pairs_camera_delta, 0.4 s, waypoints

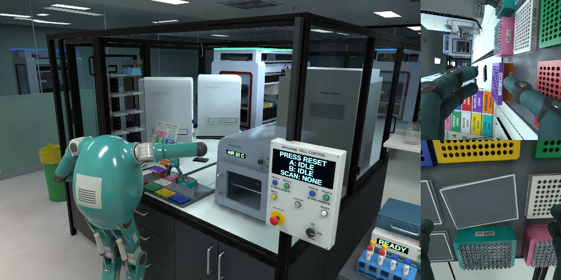R -251 268 2221, 3 94 33, -76 -19 62, 126, tips 0 -80 142, 12 79 144, -12 79 144. L -527 218 2285, 86 7 50, -15 98 11, 31, tips 0 24 146, 12 -23 146, -12 -23 146. Base. Camera 938, 1 -96 -26

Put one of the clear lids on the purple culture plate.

R: position x=+7 y=+5 z=-15 rotation rx=-0.1 ry=+0.1 rz=-0.2 thumb thumb_x=+0 thumb_y=+0 thumb_z=+0 index index_x=+0 index_y=+0 index_z=+0 middle middle_x=+0 middle_y=+0 middle_z=+0 | L: position x=+0 y=+0 z=+0 rotation rx=+0.0 ry=-0.1 rz=+0.0 grip=-1 thumb thumb_x=+0 thumb_y=+0 thumb_z=+1 index index_x=+0 index_y=+1 index_z=+0 middle middle_x=+0 middle_y=+1 middle_z=+0 | base forward=+0 left=+0 turn_left=+0.0
